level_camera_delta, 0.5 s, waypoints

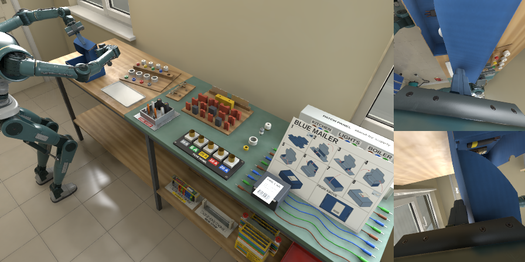R -679 837 1737, -78 25 57, -59 0 -81, 0. L -735 767 1702, 48 81 -33, 80 -25 55, 0. Base. Camera 1810, 1 67 74, 100 -1 0

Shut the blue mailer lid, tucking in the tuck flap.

R478502477500496500500 L470529469507493494500 B500500500
